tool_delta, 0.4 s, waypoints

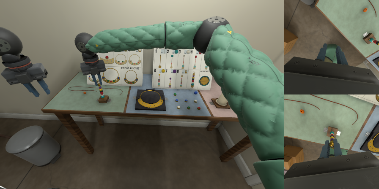R -247 352 503, -1 100 -1, 91 1 41, 14. L -443 308 365, 0 100 0, 89 0 45, 30. Head 7 41. Camera 488, 0 66 75, 100 0 0

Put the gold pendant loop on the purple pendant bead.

R500501506500500500494 L500500500500500500500
